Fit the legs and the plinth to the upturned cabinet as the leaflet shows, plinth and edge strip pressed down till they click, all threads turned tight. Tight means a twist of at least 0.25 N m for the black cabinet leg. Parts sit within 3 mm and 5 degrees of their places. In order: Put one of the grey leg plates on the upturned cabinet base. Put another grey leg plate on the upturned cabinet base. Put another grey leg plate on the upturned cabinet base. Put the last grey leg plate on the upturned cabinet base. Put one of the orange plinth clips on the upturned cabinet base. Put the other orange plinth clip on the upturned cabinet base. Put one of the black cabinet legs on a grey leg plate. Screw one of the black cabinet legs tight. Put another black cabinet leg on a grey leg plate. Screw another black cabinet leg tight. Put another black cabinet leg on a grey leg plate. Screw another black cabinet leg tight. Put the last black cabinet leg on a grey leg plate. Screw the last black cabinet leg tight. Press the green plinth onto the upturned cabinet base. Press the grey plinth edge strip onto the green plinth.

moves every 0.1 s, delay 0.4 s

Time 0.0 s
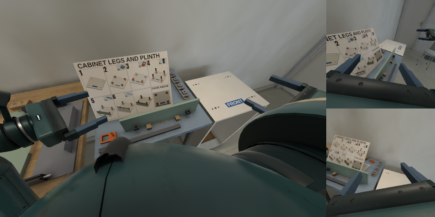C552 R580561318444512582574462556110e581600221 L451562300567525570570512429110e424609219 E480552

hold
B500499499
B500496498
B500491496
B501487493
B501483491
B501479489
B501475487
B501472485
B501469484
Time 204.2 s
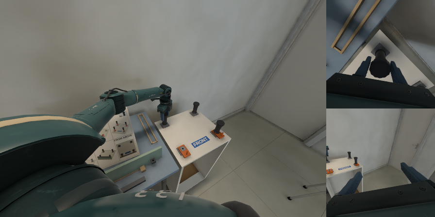C539 R620567217531512594589462475110e544605158 L503634386500600500536500593053e450563334 E533539

L500500500500479500500
hold
L500500500500500500500
L500499500500500500488
hold
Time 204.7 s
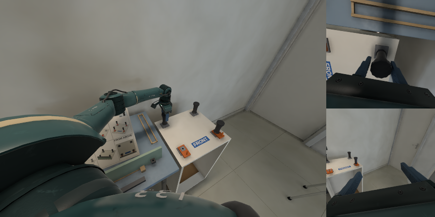C539 R620566217531512594589462475110e544605158 L503634386500600500457500590053e450565334 E533539

hold
hold
L500500500500513500493
L501500500500535499504
L501500500500549499500
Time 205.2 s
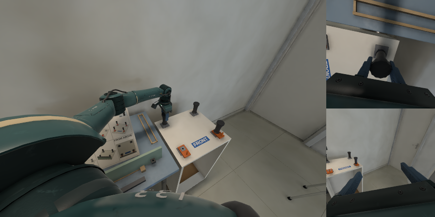C539 R620566217531512594589462475110e544605158 L503634386500600501457499590046e450564334 E533539

L501500500501554499500
L501500500501555499500
L501500500501555499500
L501500500501556499500
L501500501501555499500
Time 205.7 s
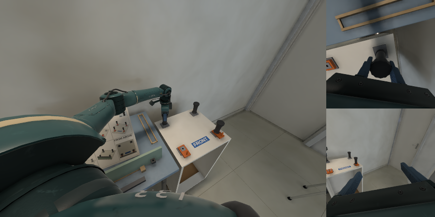C539 R620566217531512594589462475110e544605158 L503634386500600500520500598046e450564334 E533539

L501500501502555499500
L501500501502555498500
L501500501501555498500
L501500501501555498500
L501500501501554498500
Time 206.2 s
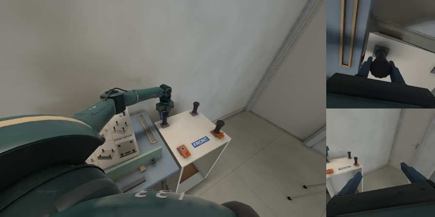C539 R620566217531512594589462475110e544605158 L503634386499600499594501534046e451563335 E533539

L502500501501555498500
L502500500500556498500
L502500500500556498500
L502500500500555498500
L502500500500555498500
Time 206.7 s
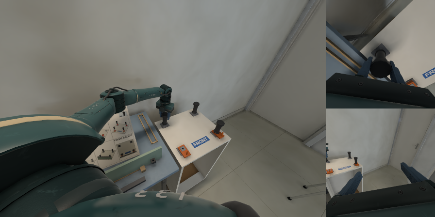C539 R620566217531512594589462475110e544605158 L503634386498600500578501437046e451562335 E533539

L501500500500555499500
L501500500500555499500
L501500500500555499500
L501500500500556499500
L501500500501556499500
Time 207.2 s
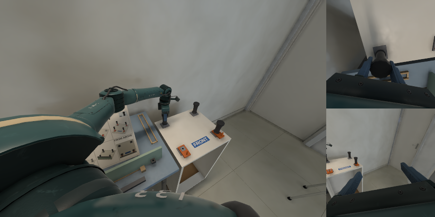C539 R620566217531512594589462475110e544605158 L503634386499600500486500401046e450561335 E533539

L502500500501555499500
L502500500501555499500
L502500500501555499500
L502500501501555499500
L502500500501556498500
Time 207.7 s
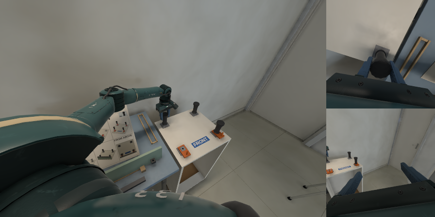C539 R620566217531512594589462475110e544605158 L503634386499600500408499461046e451560335 E533539

L502500500501543498500
L502500500500521498500
hold
hold
L501499500500499499510
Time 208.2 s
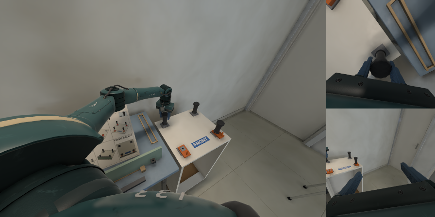C539 R620566217531512594589462475110e544605158 L503634386499600500415499553046e451560336 E533539

L501499500500499499507
hold
hold
L499501500500496499500
L500501500499477500500
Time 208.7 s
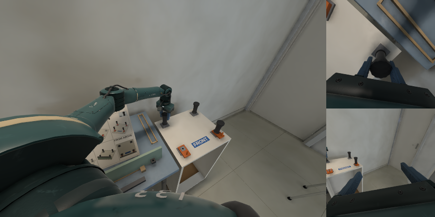C539 R620566217531512594589462475110e544605158 L503634386499600500418499557053e451560336 E533539

L500500500499457500500
L500500500499447500500
L499500500500446500500
L500500500499445501500
L500500500499445501500
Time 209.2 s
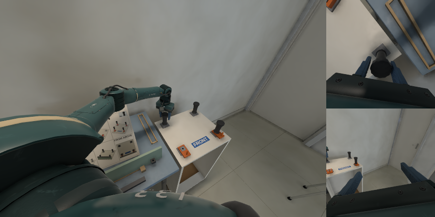C539 R620567217531512594589462475110e544605158 L503634386500600500404500527053e451560336 E533539

L500501500499444500500
L500501500500446500500e498497500
L500500500499445500500
L500499500499445500500
L500500500499446501500
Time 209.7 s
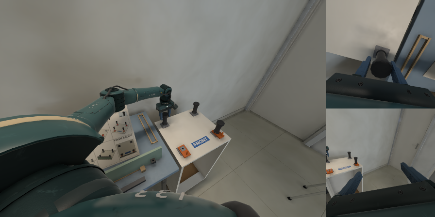C539 R620567217531512594589462475110e544605158 L503634386500600500427500432053e451561335 E533539

L500500500499445501500
L500500500500445500500
L500500500500445500500
L500500500499445501500
L500500500499445501500
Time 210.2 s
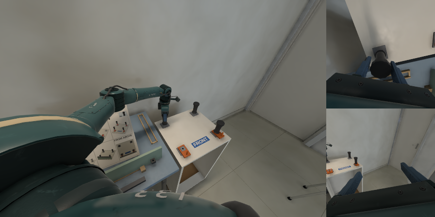C539 R620567217531512594589462475110e544605158 L503634386500600499521499402053e451561335 E533539

L500500500499445500500
L500500500499445500500
L500500500499445501500
L500500500499445501500
L500500500500445501500
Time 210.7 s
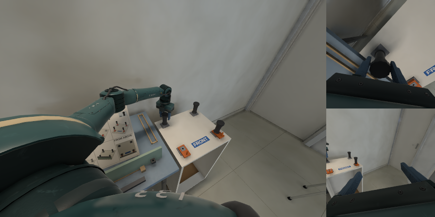C539 R620567217531512594589462475110e544605158 L503634386500600500595500467053e450562335 E533539

L500501500500445500500
L500501500499445500500
L499500500499445500500
L500499500499446501500
L500500500499445501500
